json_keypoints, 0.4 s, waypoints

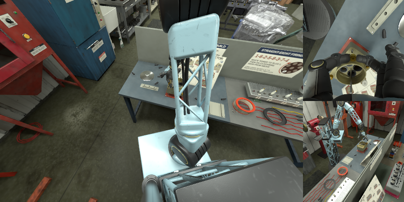R 558 -90 971, 5 0 -100, 99 9 5, 14, tips 0 -21 157, 30 99 175, 0 16 160, -30 98 175. Base. Camera 9 188 1614, 54 -12 -83, -22 -98 0
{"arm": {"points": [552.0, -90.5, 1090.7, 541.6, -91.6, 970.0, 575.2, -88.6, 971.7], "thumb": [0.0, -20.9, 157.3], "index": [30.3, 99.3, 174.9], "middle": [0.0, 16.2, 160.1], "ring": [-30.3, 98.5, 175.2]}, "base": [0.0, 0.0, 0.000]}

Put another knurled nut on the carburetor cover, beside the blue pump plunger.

{"arm": {"points": [550.6, -89.1, 1080.5, 547.2, -88.6, 960.2, 567.1, -86.8, 961.3], "thumb": [0.0, -17.7, 155.3], "index": [30.3, 99.1, 175.0], "middle": [0.0, 10.5, 156.7], "ring": [-30.3, 98.1, 175.4]}, "base": [-0.2, 0.0, -0.001]}
